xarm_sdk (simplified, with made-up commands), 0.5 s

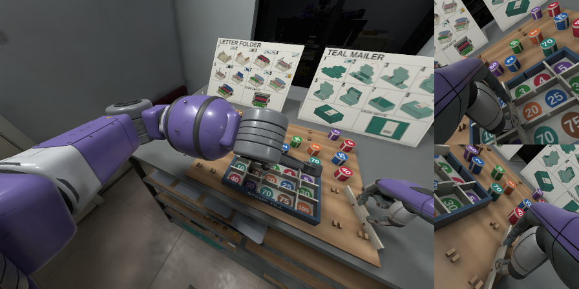R 459 -224 45, 3 1 -100, 94 33 3, 12, tips 15 29 123, 15 67 125, 7 44 70, -10 41 62. L 461 24 67, 4 -6 -100, -100 1 -4, 13, tips 16 -28 124, 16 -66 126, 6 -45 63, -10 -43 55. Base. Camera 178 37 399, 64 32 -70, 45 -89 0
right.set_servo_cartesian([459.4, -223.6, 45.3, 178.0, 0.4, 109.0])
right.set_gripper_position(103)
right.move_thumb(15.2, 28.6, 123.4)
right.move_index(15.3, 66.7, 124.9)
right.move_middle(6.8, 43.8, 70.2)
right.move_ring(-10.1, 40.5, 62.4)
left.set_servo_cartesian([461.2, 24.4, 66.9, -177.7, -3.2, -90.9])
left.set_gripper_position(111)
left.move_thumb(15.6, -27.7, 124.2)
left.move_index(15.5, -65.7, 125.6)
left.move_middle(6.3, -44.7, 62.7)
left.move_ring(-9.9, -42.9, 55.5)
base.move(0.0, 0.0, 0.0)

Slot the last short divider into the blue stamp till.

right.set_servo_cartesian([459.2, -224.0, 43.3, 178.0, 0.3, 109.0])
right.set_gripper_position(0)
right.move_thumb(15.4, 37.8, 121.0)
right.move_index(16.7, 56.3, 122.2)
right.move_middle(6.8, 43.9, 64.8)
right.move_ring(-10.1, 41.0, 58.1)
left.set_servo_cartesian([461.2, 24.3, 60.5, -177.6, -3.2, -90.9])
left.set_gripper_position(0)
left.move_thumb(15.8, -38.9, 121.1)
left.move_index(16.6, -54.7, 122.6)
left.move_ring(-9.9, -43.0, 55.4)
base.move(0.0, -0.2, 0.0)
